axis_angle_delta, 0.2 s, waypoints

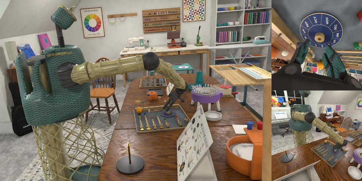R 791 -82 828, -43 38 -82, -66 -75 -1, 50. Base. Camera 132 -1646 1560, 24 92 -32, 96 -27 -8

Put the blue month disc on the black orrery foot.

position: 0.0 -0.1 -2.5; rotation: 0.06 0.43 -0.90 0.4
base: 0.0 0.0 0.0
